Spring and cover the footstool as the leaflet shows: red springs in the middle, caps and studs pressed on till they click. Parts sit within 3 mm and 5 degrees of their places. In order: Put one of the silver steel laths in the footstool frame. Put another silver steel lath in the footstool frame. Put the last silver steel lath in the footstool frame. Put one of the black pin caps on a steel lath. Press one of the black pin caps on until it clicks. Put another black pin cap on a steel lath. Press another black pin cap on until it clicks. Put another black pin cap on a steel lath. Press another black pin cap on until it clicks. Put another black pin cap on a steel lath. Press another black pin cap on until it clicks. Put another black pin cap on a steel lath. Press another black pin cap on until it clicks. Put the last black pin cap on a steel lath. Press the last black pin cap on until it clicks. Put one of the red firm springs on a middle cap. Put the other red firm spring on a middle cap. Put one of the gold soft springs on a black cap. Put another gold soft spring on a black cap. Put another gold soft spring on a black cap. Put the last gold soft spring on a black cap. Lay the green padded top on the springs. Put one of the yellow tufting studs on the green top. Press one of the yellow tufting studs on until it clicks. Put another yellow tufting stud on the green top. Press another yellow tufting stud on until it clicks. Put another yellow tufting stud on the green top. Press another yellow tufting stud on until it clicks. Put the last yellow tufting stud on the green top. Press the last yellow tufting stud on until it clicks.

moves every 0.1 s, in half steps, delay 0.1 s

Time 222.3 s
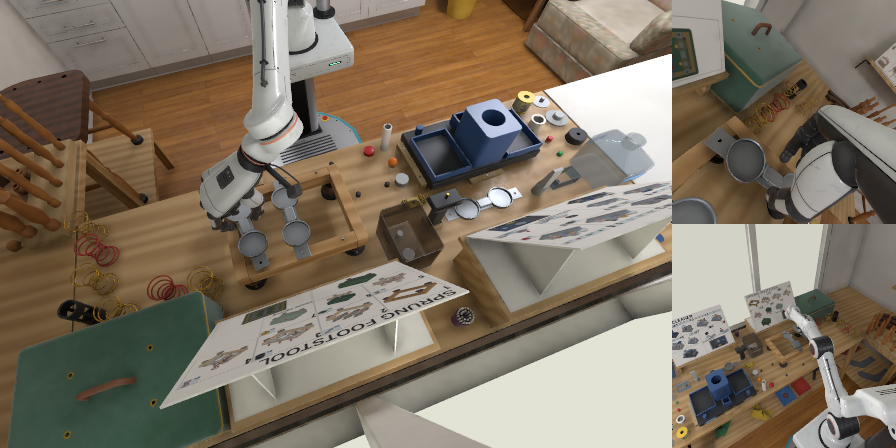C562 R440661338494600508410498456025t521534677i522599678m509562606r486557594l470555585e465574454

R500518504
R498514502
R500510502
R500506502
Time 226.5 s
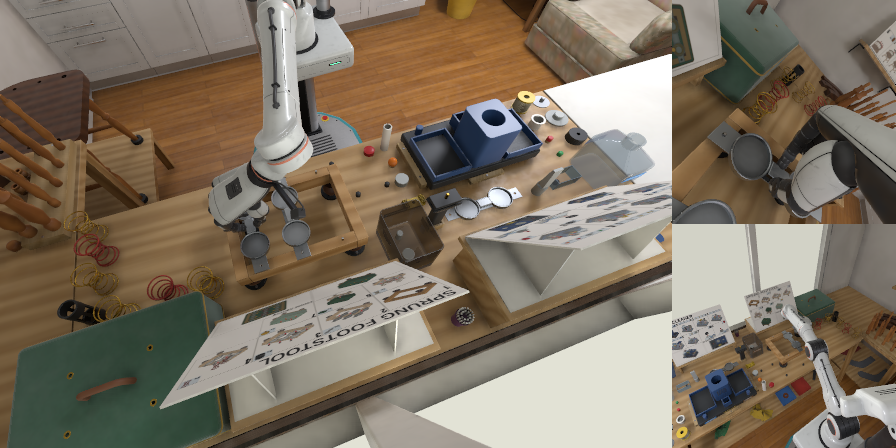C562 R443666338495599514406500467006t522547676i522585678m509564589r485561579l469560572e467586447

R500502502
hold
hold
R500500502t503530489i506470488
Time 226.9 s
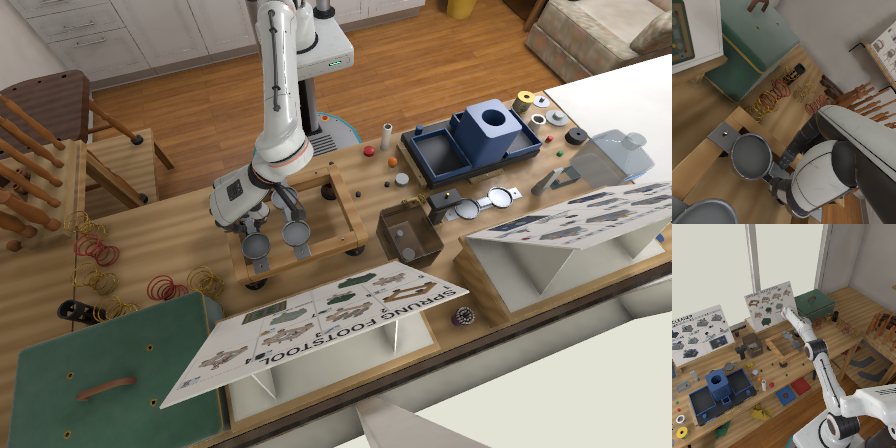C562 R443667338495599514406500467006t522547676i522585678m509564589r485561579l469560572e467586447

Rt501510497i502489497
Rt500499500i499500500
R500500500t499499500i497501500
Rt499499500i498501500
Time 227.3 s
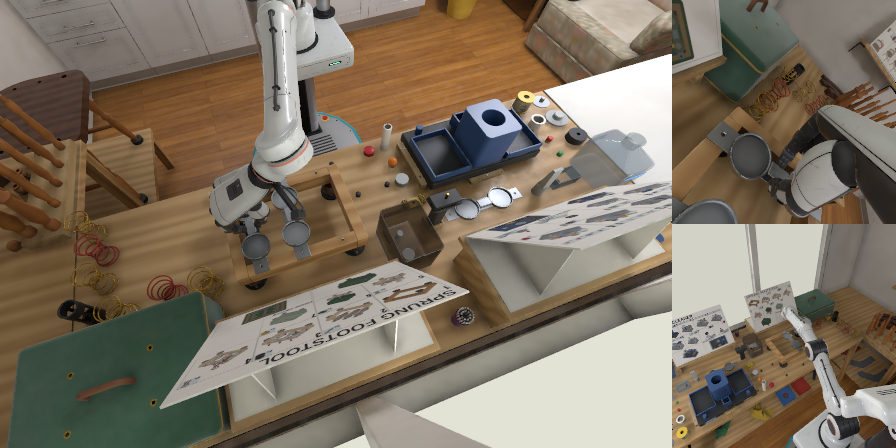C562 R443667338495599514405500467008t522546676i523587679m509564588r485561579l469560572e467586447

Rt500499499i499502499
Rt500495500i499505499m500499503r500499502l500499502
Rt500489500i500511499
Ri500510500m500498510r500498508l501497507
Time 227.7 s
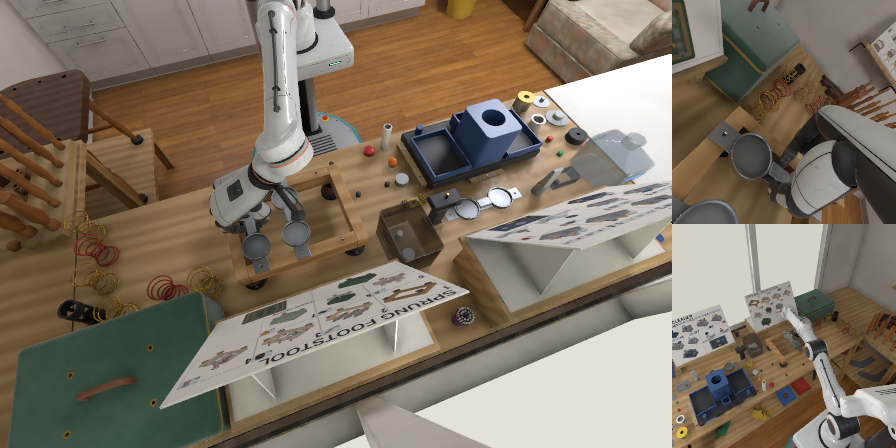C562 R443668338495599514406500467015t522542676i521591678m509563590r486560581l468559573e467586447

Rm500499506r500498506l501498504
Ri500501500m500499510r500499504l501498507
Rm500500507r500500503l501499506
Rm500500506r500500503
